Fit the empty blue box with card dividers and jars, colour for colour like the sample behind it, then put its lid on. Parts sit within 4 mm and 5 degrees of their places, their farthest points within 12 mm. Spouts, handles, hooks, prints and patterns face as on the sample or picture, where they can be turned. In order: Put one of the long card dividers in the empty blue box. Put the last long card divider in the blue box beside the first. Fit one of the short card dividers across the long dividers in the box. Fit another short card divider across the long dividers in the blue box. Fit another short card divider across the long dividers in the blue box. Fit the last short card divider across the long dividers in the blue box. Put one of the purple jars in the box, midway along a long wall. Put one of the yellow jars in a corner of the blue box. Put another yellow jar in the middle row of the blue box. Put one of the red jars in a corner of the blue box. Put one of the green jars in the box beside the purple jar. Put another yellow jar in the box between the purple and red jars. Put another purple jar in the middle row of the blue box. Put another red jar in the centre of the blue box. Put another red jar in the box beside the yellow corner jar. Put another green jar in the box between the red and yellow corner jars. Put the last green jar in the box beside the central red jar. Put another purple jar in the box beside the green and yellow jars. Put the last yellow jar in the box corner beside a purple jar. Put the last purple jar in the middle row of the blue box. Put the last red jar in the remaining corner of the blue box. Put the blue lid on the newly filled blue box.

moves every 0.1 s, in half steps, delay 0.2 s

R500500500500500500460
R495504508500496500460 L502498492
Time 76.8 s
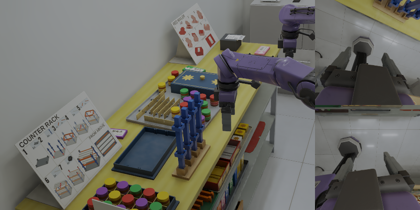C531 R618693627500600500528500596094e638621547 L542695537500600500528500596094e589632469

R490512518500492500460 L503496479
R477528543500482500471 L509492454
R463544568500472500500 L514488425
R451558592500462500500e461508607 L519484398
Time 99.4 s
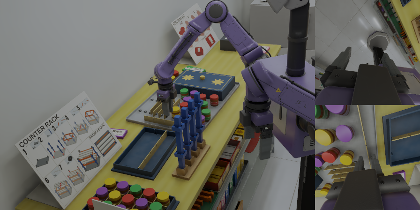C531 R488748648500600500451500413025e549635656 L553682479500600500480500598094e618662440

R500564500
R500552500
R500534500500500500500
R500520500
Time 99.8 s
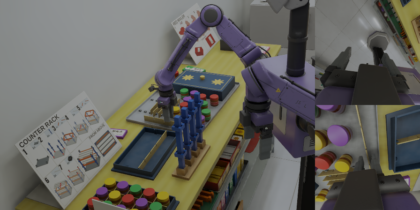C531 R488757648500600500451500413025e544639656 L553682479500600500480500598094e618662440

hold
hold
hold
R500500500500500500475
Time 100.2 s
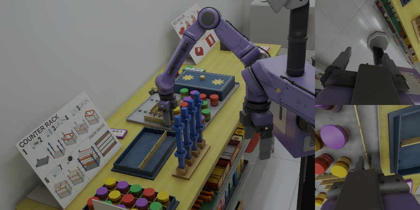C531 R488760648500600500451500413025e542641656 L553682479500600500480500598094e618662440

hold
hold
hold
hold
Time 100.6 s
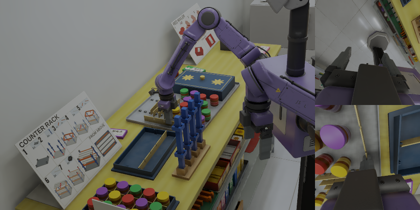C531 R488761648500600500451500413001e542641656 L553682479500600500480500598094e618662440

hold
R501486502
R500470500e515482493
R497438495500504500500
R493416488500510500500
R485420472500524500500
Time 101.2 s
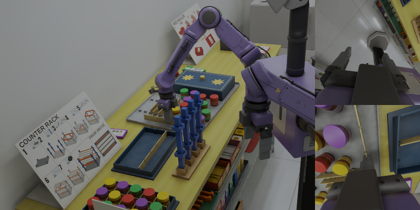C531 R488758648500600500451500413001e542640656 L552682479500600500480500598094e618662440

R475438459500536500500
R468460449500546500500
R463470445500550500500
R465476444499550498500
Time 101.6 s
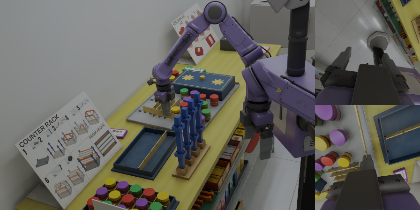C531 R485746644500600500440500420001e547634652 L553682479500600500480500598094e618662440

R465476444499550498500
R466476446500548500500
R465476444500548500500
R463478445500550500500
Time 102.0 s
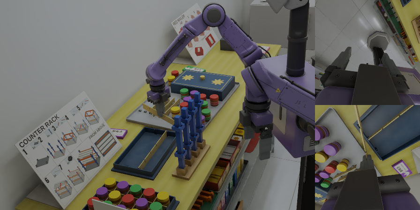C531 R479741635500600500419500441001e544633642 L553682479500600500480500598094e618662440

R463480445500550500500
R463486445500550500500
R466492446500550500500
R466496446498550501500
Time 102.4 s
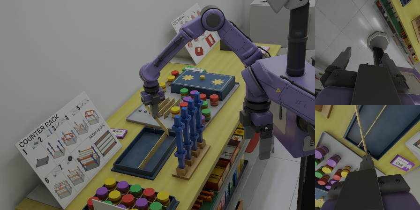C531 R473738626501600500406501466001e541634633 L553682479500600500480500598094e618662440

R466500446498548501500
R463502445500548500500
R463504445500548500500
R463504445500550500500
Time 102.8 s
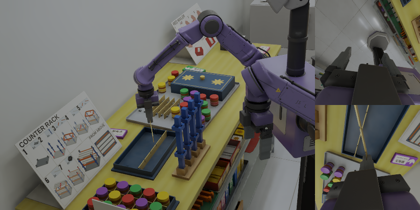C531 R468737617500600500400500493001e538636625 L553682479500600500480500598094e618662440

R465504444500550500500
R466502446500548500500
R468502449498546501500
R476502461499536503500
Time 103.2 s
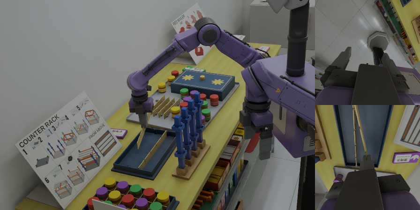C531 R461738608501600500402501522001e534641617 L553682479500600500480500598094e618662440

R483502473501526502500
R489500486500514500500
hold
hold
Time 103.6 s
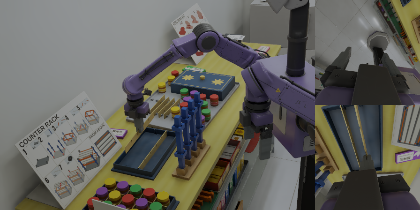C531 R458738601500600500409500541001e532645612 L553682479500600500480500598094e618662440

R500500500
hold
hold
R502510499504500500500
R500522500508502497500
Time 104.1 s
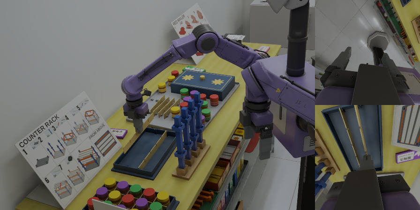C531 R457738601501600500409501542001e531646611 L553682479500600500480500598094e618662440

R500542500512502497500
R500556500512502497500e484536470
R500558500e484534475
R502552499
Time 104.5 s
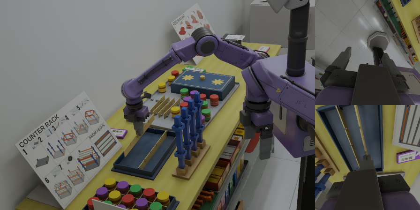C531 R457742601502600504410500543001e530648609 L553682479500600500480500598094e618662440

R500540500502500499500
R500532500
R498524497
R499520494498500501500
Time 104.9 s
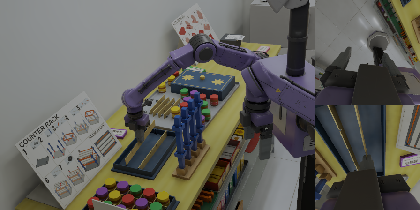C531 R457751601503600507410500543001e528653606 L553682479500600500480500598094e618662439

R499516494497500502500
R498516497493500504500
R500520500492500505500
R500526500492500505500
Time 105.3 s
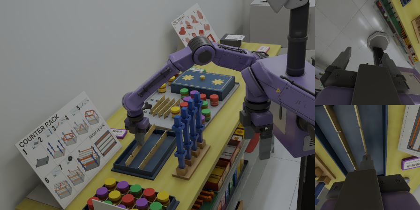C531 R457754600502600506410500543001e527656606 L553682479500600500480500598094e618662439

R500528500492500503500
R501526502494500501500
R501518502
hold
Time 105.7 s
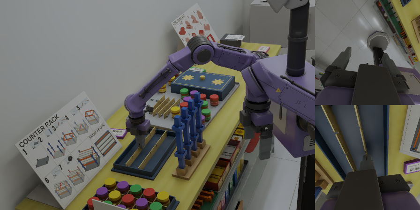C531 R457758600500600501410499543001e526656608 L553682479500600500480500598094e618662439

hold
hold
hold
R500502500500500500516
hold
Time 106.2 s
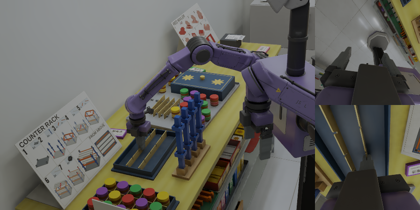C531 R457760600499600500410500543001e525657609 L553682479500600500480500598094e618662439

hold
hold
hold
hold
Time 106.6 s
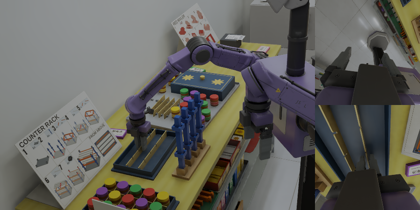C531 R457760600500600500410500543017e525657609 L553682479500600500480500598094e618662439

hold
hold
R500488500
R501472502
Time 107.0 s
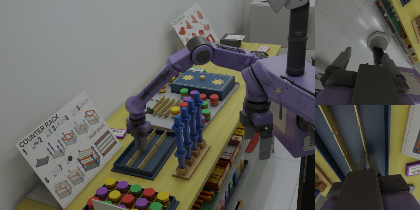C531 R457760600500600500410500543017e525657609 L553682479500600500480500598094e618662439

R503446508
R507426522
R511428555
R519442590
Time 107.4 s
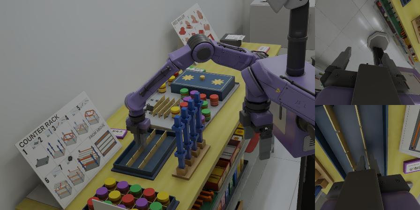C531 R457755601499600500410499543017e527654609 L552682479500600500480500598094e618662439

R524462617
R526474632e519462561
R528480636
R528482636502502499500
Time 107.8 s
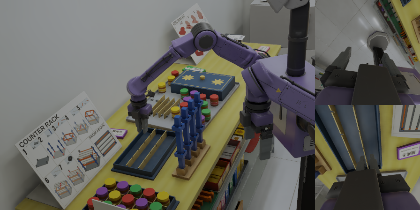C531 R460745615499600500410499543017e531646616 L553682479500600500480500598094e618662439

R527484634
R528486636
R528490636
R528496636
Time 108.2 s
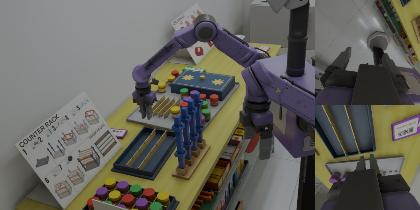C531 R464742637499600500410499544017e534641626 L553682479500600500480500598094e618662440

R528502636
R528510636500502500500e508508568
R528512636
R528516636
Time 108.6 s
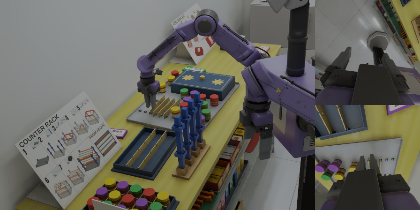C531 R469742659499600500410499544017e536640639 L553682479500600500480500598094e618662440

R528516636
R527518634
R527516629
R525516619
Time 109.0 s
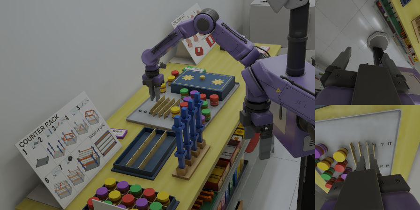C531 R474744682499600500410500544017e538642651 L553682479500600500480500598094e618662439

R520512596
R515508569
R507504538
hold
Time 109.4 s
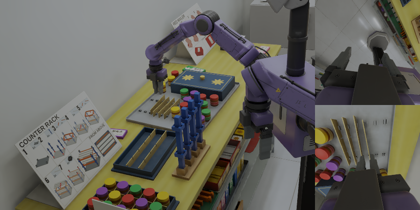C531 R478747700499600500410500544017e539648662 L553682479500600500480500598094e618662439

hold
hold
hold
hold
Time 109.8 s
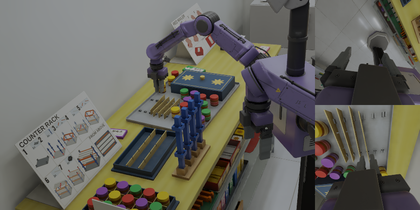C531 R478747704499600500410499544017e540649664 L553682479500600500480500598094e618662439

R496508490
R489518479
R480536461
R474552450499500498500
R479562459
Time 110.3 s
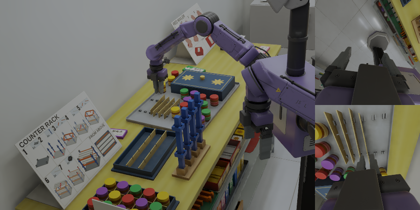C531 R478749702499600500411499545017e539650664 L553682479500600500480500598094e618662439

R487560475
R495546492
R499528498
hold
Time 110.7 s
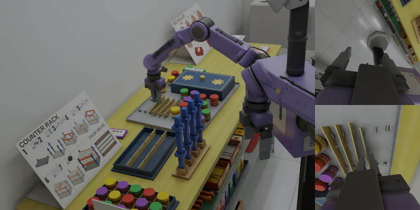C531 R474758696500600500411500545017e534654662 L552682479500600500480500598094e618662439

R500504500
hold
R500500500500502500483
hold
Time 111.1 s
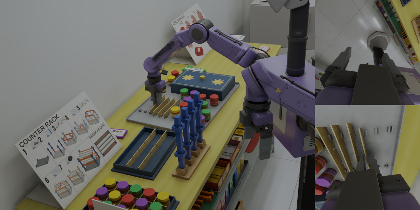C531 R474761696500600500410500545017e533656662 L553682479500600500480500598094e618662439

hold
hold
hold
hold
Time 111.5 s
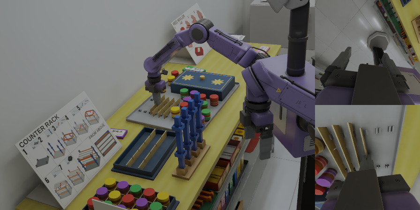C531 R474761696500600500411500545001e533656662 L553682479500600500480500598094e618662439

hold
hold
hold
R500488500
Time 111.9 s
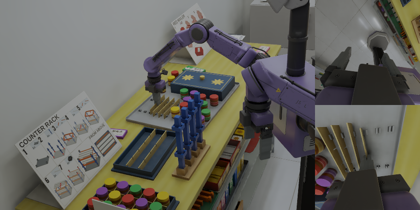C531 R474761696500600500411501545001e533656662 L553682479500600500480500598094e618662439

R500472500
R500444496501502502500e513466483
R500422486501508502500
R500424462502520499500
